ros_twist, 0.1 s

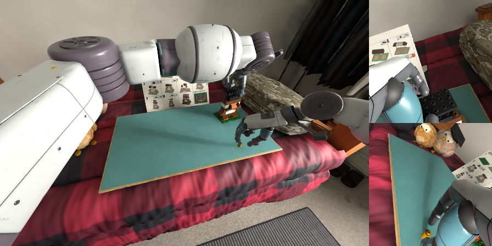R 553 -321 69, 6 10 -99, 50 86 12, 14, tips 21 34 153, 23 82 154, 9 55 93. L 782 -344 178, 8 -23 -97, -97 -24 -2, 25, tips 25 -27 134, 25 -88 135, 9 -56 78. Camera 262 -13 482, 73 -12 -68, -16 -99 0

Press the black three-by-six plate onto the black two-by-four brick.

right_twist: {linear: {x: 0.000, y: -0.001, z: 0.000}, angular: {x: 0.00, y: 0.00, z: 0.00}}
right_gripper: {position: 0.015}
right_thumb: {thumb_x: 0.000, thumb_y: 0.000, thumb_z: 0.000}
right_index: {index_x: 0.000, index_y: 0.000, index_z: 0.000}
right_middle: {middle_x: 0.000, middle_y: 0.000, middle_z: 0.000}
left_twist: {linear: {x: 0.000, y: -0.001, z: 0.000}, angular: {x: 0.00, y: 0.00, z: 0.00}}
left_gripper: {position: 0.009}
left_thumb: {thumb_x: 0.000, thumb_y: 0.000, thumb_z: 0.000}
left_index: {index_x: 0.000, index_y: 0.000, index_z: 0.000}
left_middle: {middle_x: 0.000, middle_y: 0.000, middle_z: 0.000}
